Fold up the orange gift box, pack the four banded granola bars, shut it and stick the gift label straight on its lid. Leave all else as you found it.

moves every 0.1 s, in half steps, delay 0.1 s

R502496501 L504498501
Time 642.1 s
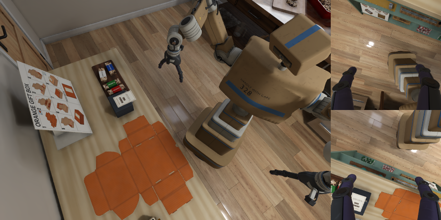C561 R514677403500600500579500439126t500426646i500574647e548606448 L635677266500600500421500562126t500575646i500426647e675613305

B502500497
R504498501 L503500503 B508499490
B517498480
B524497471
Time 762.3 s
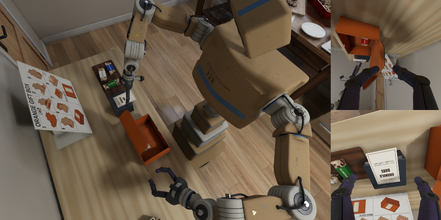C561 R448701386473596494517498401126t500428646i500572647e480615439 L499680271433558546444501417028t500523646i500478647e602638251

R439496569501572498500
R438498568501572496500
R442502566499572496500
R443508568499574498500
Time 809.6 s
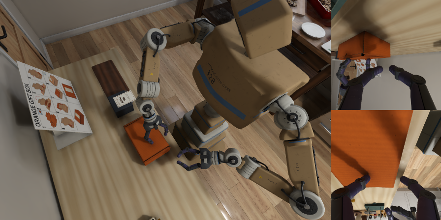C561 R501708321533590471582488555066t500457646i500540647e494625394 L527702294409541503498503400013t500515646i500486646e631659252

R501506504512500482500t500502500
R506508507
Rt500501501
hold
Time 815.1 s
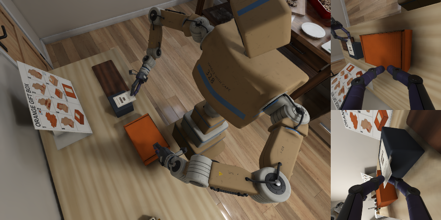C561 R460712389462526411510597524001t500490646i500508647e495652487 L499692301462579548540561432004t500510646i500490646e581631262

Ri500498499
Rt500508496i500487493
Rt500515491i500476486
Rt500520488i500470480
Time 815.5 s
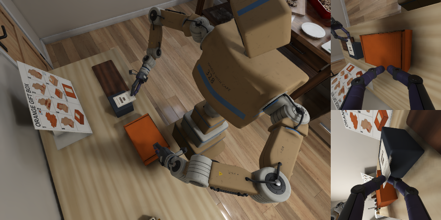C561 R460712389462526411510597524000t500493646i500506646e495652487 L499692301462579548540561432004t500510646i500490646e581631262

Rt500519489i500471481
Ri500471482
R503492503
R505476503i500472483
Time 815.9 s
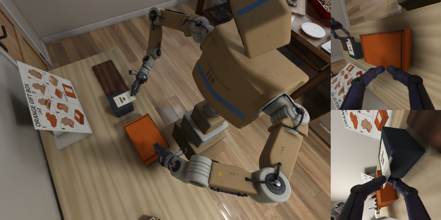C561 R460712389462526411510597524000t500494645i500504646e496652487 L499692301462579548540561432004t500510646i500490646e582631262

R509458502
R517444495
R526438480
R539442456500498500500
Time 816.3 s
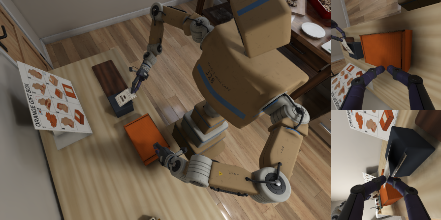C561 R463701387462526411511596524000t500494645i500504646e498647491 L499692301462579548540561431004t500510646i500490646e582631262

R548456434500496500500 L499498502
R554478418 L488498516
R559496406498496501500e448538421 L477496529
R561506399 L471494537
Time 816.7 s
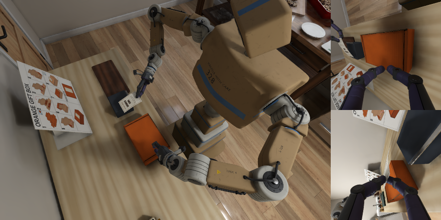C561 R474697370464526410510597524000t500494645i500504646e491651481 L496692304462579548540561432004t500510646i500490646e578631264

R559506402 L473494537500498500500
R561506401500498500500 L475494536
R559506402e479552390 L475492536501498502500
R559506402 L473492537
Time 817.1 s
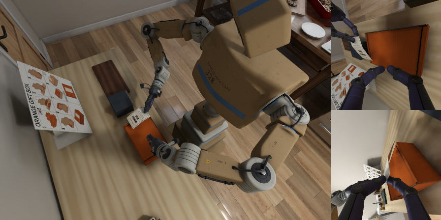C561 R486699348465526410510597524000t500494645i500504646e485664459 L489691312461579548541561432004t500510646i500490646e572631270

R553506416500498500500 L478494531
R532502453 L488496518
R511498487
R504496501
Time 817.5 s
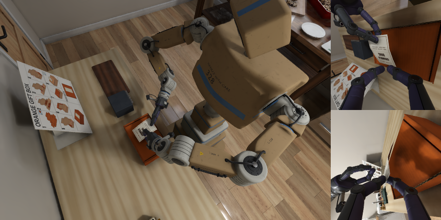C561 R492700337466526409510597524000t500494645i500504646e485670446 L486691317461579548541561432004t500510646i500490646e568631274

hold
R502498499503500497500 L501500502
R501504496511498487500 L497506511
R499506496518498476500 L493510521
